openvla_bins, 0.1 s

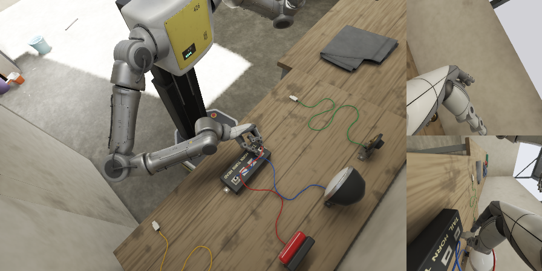R 219 47 848, 69 70 18, 68 -71 18, 6, tips 16 33 134, 18 62 135, 7 49 67, -11 47 60. L 427 -406 587, -2 78 -63, -100 2 5, 104, tips 9 10 133, 25 -112 135, 6 -113 135, -11 -113 131. Camera 1728, -17 -48 -86

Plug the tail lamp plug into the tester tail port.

128 129 130 128 131 128 0 128 128 128 128 128 128 128 128 128 128 128 128 128 128 128 128 128 128 255 128 128 128 128 128 128 128 128 128 128 128 128
